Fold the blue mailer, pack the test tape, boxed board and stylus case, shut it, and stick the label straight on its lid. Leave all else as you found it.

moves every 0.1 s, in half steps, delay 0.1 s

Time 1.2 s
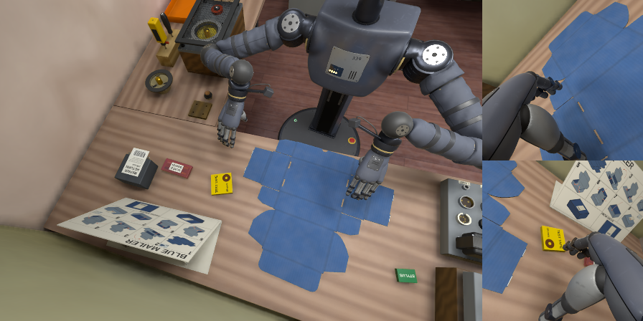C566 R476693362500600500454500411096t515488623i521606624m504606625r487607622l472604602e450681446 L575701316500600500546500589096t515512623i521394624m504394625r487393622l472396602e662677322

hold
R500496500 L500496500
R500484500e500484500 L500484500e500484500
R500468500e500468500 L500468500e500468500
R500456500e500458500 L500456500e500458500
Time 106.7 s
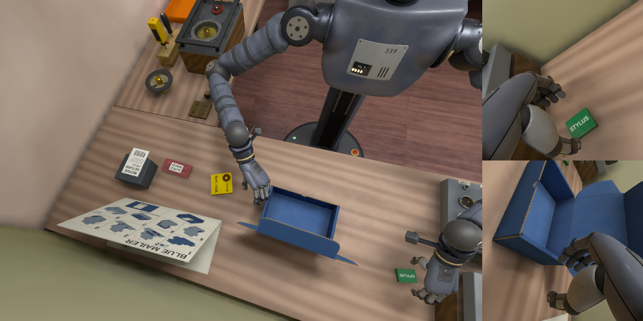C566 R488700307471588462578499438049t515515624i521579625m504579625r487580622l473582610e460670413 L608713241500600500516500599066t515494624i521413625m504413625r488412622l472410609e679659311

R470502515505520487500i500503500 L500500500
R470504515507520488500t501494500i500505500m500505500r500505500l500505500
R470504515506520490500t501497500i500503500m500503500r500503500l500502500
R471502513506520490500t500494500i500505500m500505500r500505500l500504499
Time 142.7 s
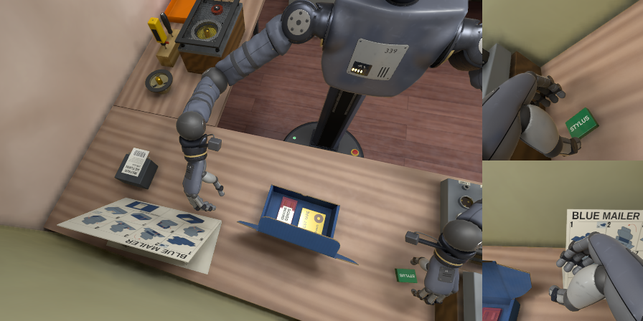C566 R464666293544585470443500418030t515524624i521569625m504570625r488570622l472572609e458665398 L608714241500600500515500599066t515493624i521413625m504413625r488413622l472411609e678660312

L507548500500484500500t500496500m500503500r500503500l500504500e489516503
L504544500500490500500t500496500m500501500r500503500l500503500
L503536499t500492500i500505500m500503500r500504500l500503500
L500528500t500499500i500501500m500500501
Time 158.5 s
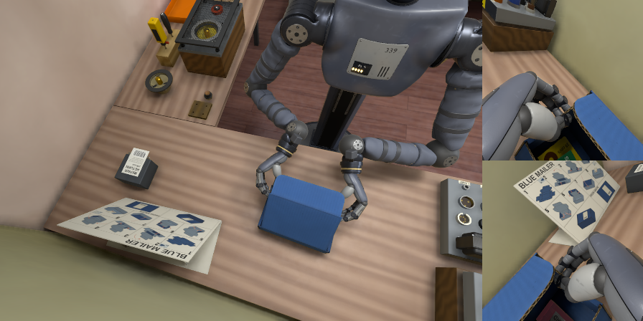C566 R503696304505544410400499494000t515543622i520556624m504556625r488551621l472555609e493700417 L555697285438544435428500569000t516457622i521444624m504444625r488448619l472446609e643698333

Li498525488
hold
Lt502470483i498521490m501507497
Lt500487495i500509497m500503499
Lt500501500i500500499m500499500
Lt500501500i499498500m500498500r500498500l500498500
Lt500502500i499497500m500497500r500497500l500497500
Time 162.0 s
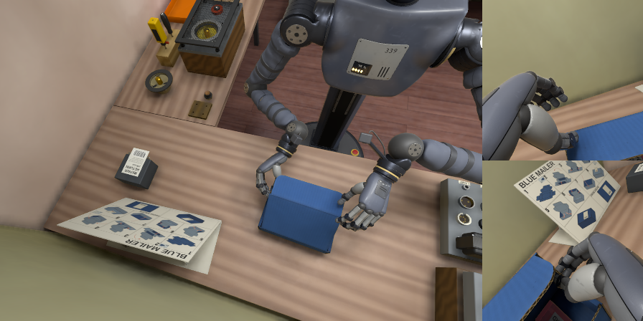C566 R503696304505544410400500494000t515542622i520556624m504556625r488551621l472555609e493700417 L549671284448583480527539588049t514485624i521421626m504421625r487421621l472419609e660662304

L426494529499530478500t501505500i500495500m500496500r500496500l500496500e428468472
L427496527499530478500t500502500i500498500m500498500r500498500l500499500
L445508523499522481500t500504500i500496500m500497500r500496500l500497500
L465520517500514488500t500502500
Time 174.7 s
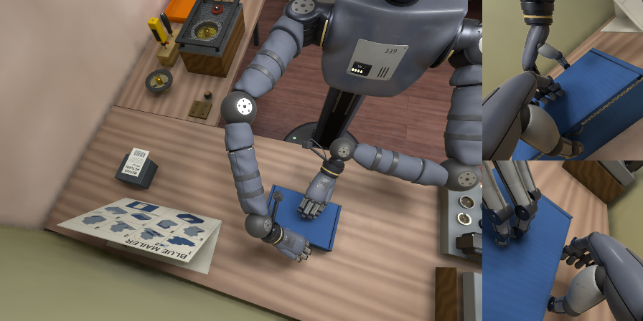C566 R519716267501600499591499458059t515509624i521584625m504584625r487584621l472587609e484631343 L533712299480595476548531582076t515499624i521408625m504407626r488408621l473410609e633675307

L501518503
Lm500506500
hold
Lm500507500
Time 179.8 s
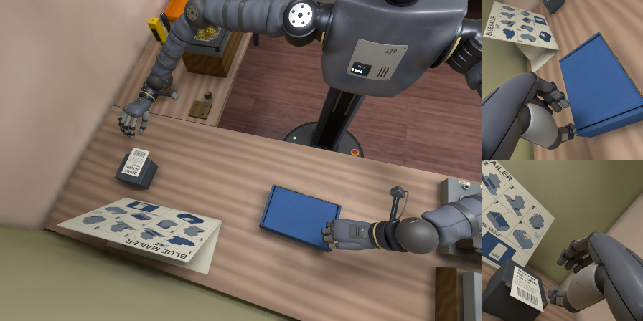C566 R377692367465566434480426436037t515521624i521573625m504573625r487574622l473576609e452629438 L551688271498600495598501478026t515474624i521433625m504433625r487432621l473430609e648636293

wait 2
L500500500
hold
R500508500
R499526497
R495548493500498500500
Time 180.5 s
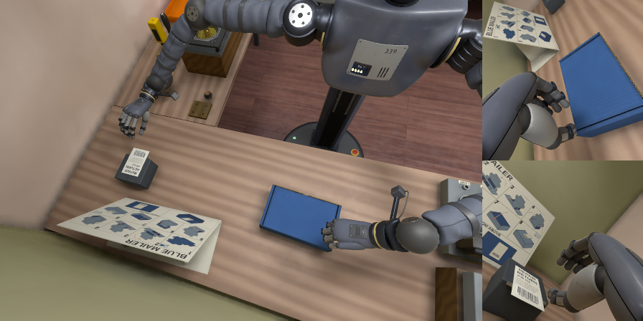C566 R377693367465566434480426436037t515521624i521573625m504573625r487574622l473576609e452629437 L551688271498600495598501478026t515474624i521433625m504433625r487432621l473430609e648636293

R491568488
R489570482500498500500t500502500i500499500r500497500l500497500
R488554477t501509498i500495499m500498499
R488534477t500504500i500495500m500495500r500495500l500495500
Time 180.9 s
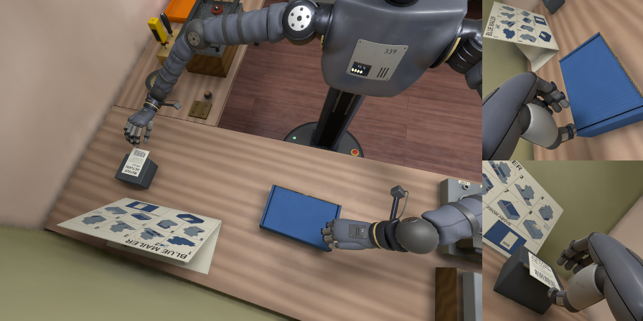C566 R375707363466566433481426436036t515522624i521572625m504573625r488572622l473574609e450640426 L551688271498600495598501478026t515474624i521433625m504433625r487432621l473430609e648636293

R490520481t500503500
R493512484t499501501i500496500r500495500l500495500
R494508487500500500500t500502500i500497500m500496500
R493508489t500503500i500495500m500495500r500495500l500495500
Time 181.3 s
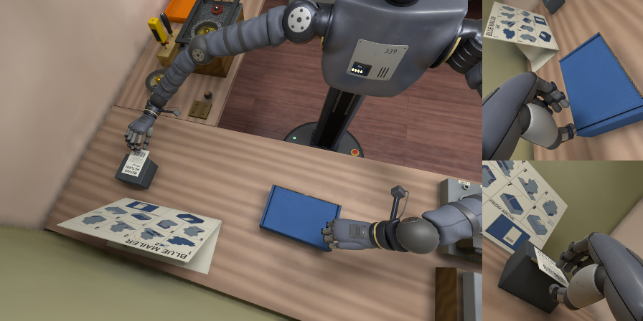C566 R373711359466566433481426436026t515527624i521566625m504568625r488567622l473569609e451648419 L551688271498600495598501478026t515474624i521433625m504433625r487432621l473430609e648636293

R494506490t500504500
R497502494m500497500
R499500497t500501500m500499500
Rt500508498i500495499m500497499
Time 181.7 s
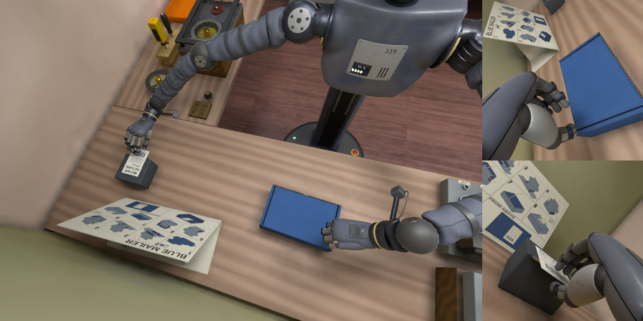C566 R372712357466566433481426436017t515530624i521562625m504563625r488563622l473565609e452652416 L551688271498600495598501478026t515474624i521433625m504433625r487432621l473430609e648636293

Rt500502500i500498500m500499500
Rt500507498i500496499m500498499r500497500l500497500
Rt500497501i500501501m500501501
Rt500505499i500497499m500498500
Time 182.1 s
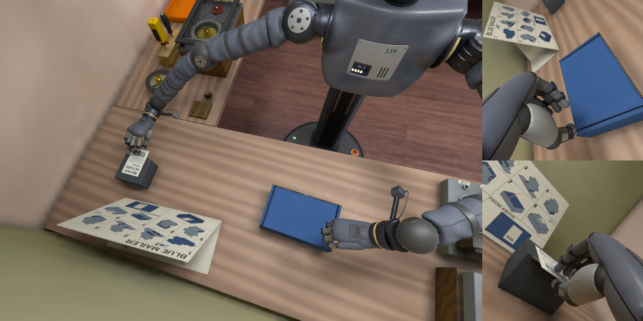C566 R372712357466566433481426436010t515535623i521559625m504562625r488562622l473564609e452652415 L551688271498600495598501478026t515474624i521433625m504433625r487432621l473430609e648636293

Rt500498502i500501501m500498501
Rt500504499i500497499m500498499
Rt501511497i500494498m500497499
Rt502519493i499488496m500494498r500498500l500497500
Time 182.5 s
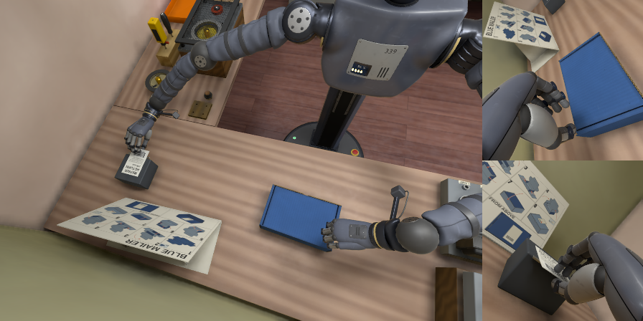C566 R372712358466566433481426436006t515538623i521558625m504559624r488560621l473562609e452652416 L551688271498600495598501478026t515474624i521433625m504433625r487432621l473430609e648636293

Rr500494500l500493500
Rt501512495i499488496
Rt502511495i500487495m500496498r500495500
Rm500496498l500498500
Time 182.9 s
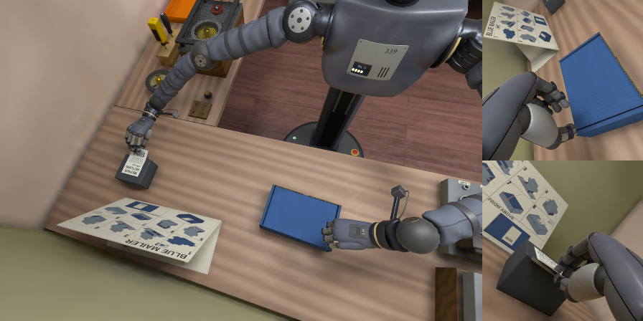C566 R372711358466566433481425436000t515543622i521557625m504557624r487555622l473556609e452652416 L551688271498600495598501478026t515474624i521433625m504433625r487432621l473430609e648636293

Rr500497499
hold
Rr500497499
R502500501
R502492501t501512496
R502482501
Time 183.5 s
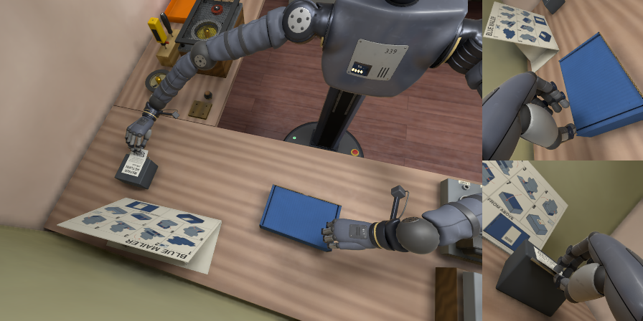C566 R372711357466566433481425436000t516543622i522556625m504556624r487553622l473555609e452651416 L551688271498600495598501478026t515474624i521433625m504433625r487432621l473430609e648636293

R502472501
R501462503
R502452504i498489496m500496499r501498499l500499500
R502438504
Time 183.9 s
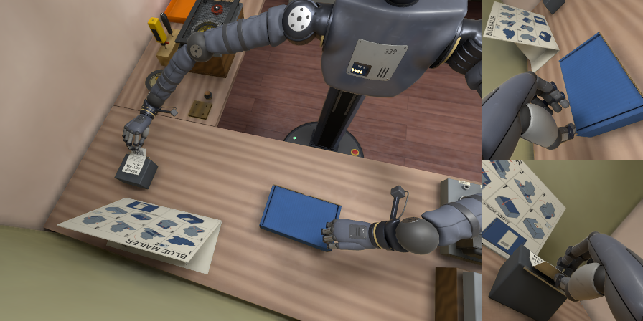C566 R372706357466566433481426436000t515544622i522554624m504556624r487552621l473555609e450644420 L551688271498600495598501478026t515474624i521433625m504433625r487432621l473430609e648636293

R504426505
R503420506t502512495i500489496l500499500
R503424506
R504440505
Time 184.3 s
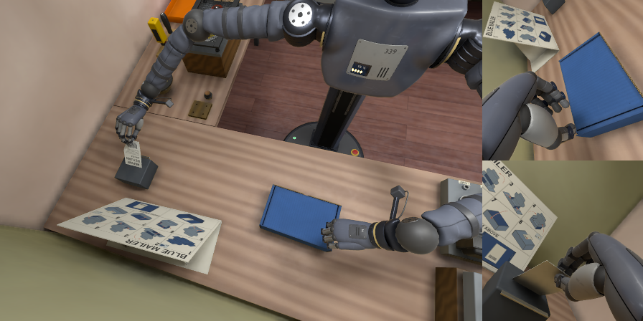C566 R373691358466566434481426436000t515544622i520554625m504555624r488550620l473554609e450633431 L551688271498600495598501478026t515474624i521433625m504433625r487432621l473430609e648636293

R502460504
R500482500
hold
hold
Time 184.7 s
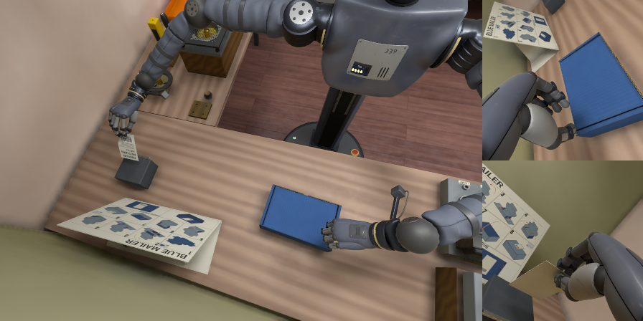C566 R373682359466566434481426436000t515544622i521554625m503555624r488550620l473553609e452628437 L551688271498600495598501478026t515474624i521433625m504433625r487432621l473430609e648636293

R500500500
R503498499
R516500493 L499500502
R534500485 L497500501
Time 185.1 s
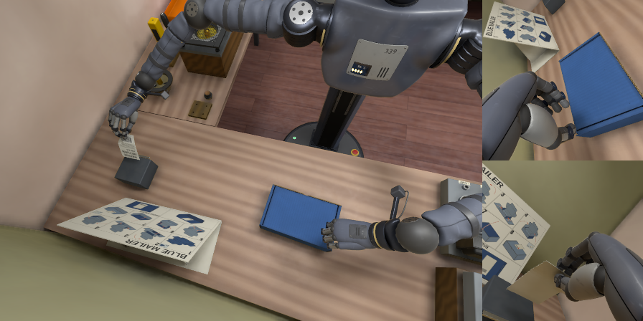C566 R373682359466566433481426436000t515544622i521554625m503555624r488550620l473553609e452628438 L551688271498600495598501478026t515474624i521433625m504433625r487432621l473430609e648636293

R562500473497500501500i499489496m501495498l500499500 L497500501
R584500463495502501500e517490542 L497500501e497500501
R597502457495502501500 L497502501
R601502454495500501500 L497502501
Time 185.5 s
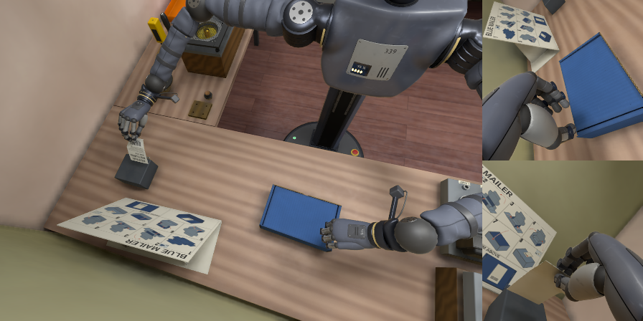C566 R385682354465565432481424437000t515544622i521553625m504555624r488550620l473553609e454626444 L550688271498600495598501478026t515474624i521433625m504433625r487432621l473430609e648636293

R601504454496500502500 L497502501
R602504453496500502500 L496500500
R602502453496500502500 L495500501
R602502453496500502500 L494502503
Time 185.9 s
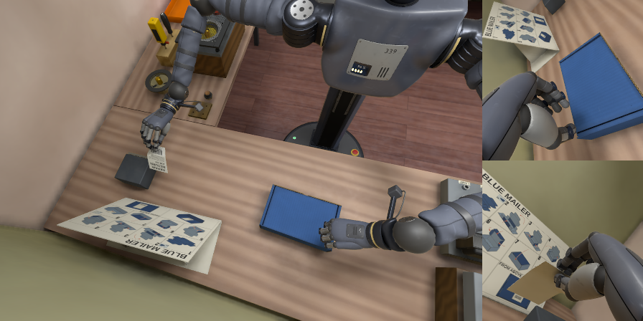C566 R407683344464562431481422440000t515544622i521553625m504555624r488550620l473552609e457625449 L549688271498600495598501478026t515474624i521433625m504433625r487432621l473430609e647636293

R601504454497500501500 L492502502
R601504454496502500500 L490502501
R599502453495502501500 L490502501
R600502452496500502500 L489504503
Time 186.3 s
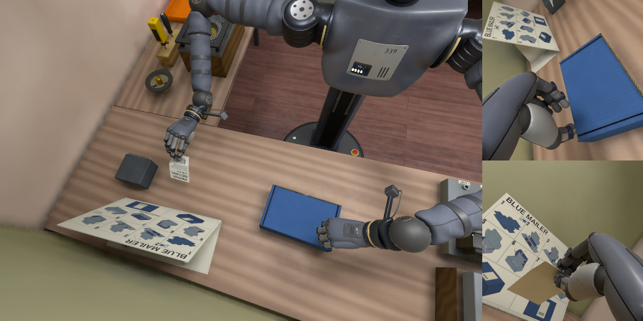C566 R429683334463560429481420443000t515544622i521553625m504555624r488550620l473552609e455626446 L547689271498600495598501478026t515474624i521433625m504433625r487432621l473430609e645636293

R602502453496500502500 L489504503
R601502454495500501500 L486502504
R601504454495500501500 L486502504
R602502453e481526406 L485504503
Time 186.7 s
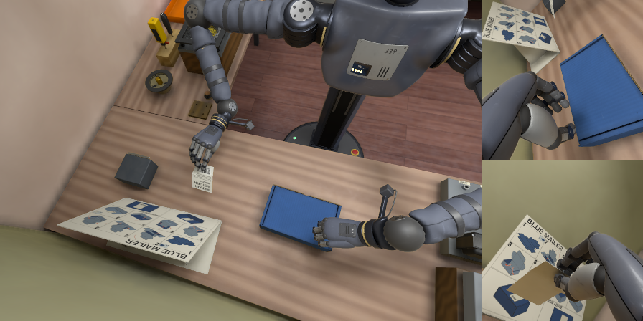C566 R451683325461557427482418446000t515544622i521553625m504555624r488550620l473552609e451630434 L545689272498600495598501478026t515474624i521433625m504433625r487432621l473430609e643637293

R602502453496500502500 L485504503500498500500
R600500452496502502500 L485504503
R601504454495502501500 L486504504
R601502454t503513495i499488495 L485504505
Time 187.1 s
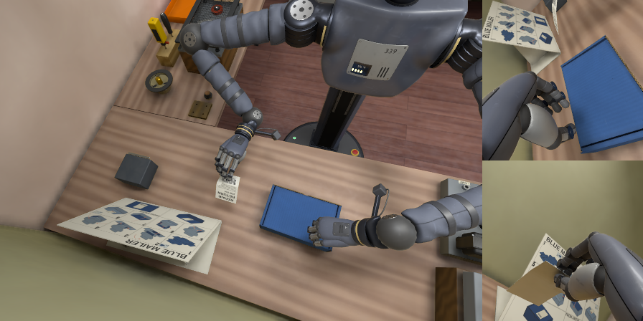C566 R476684314460554426483416449000t515544622i521553625m504555624r488550620l473552609e449639407 L541690272498600495598501479026t515474624i521433625m504433625r487432621l473430609e639637292

R601504454496502502500e525548381 L484504504
R601502454495502501500e537548380 L484504504
R602502453495500501500e546556397 L485504503
R602502453496500502500e555574421 L486504504
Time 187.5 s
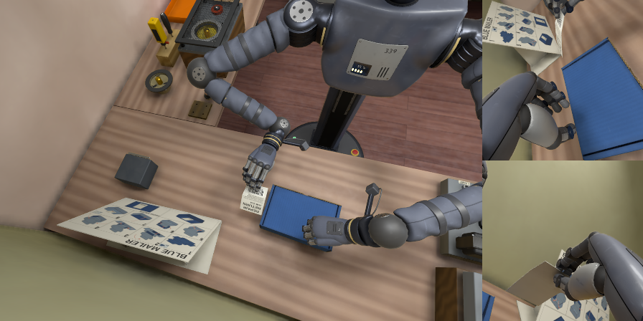C566 R495684305458551424483414452000t516543622i522553625m504555624r488550620l473552609e454647387 L538691273498600495598501479026t515474624i521433625m504433625r487432621l473430609e637638292

R601502454496500502500e565590440 L486502504
R597504457495500501500e572594456 L486502504
R578512465e566578469 L486502504
R554524476497500501500 L489502503
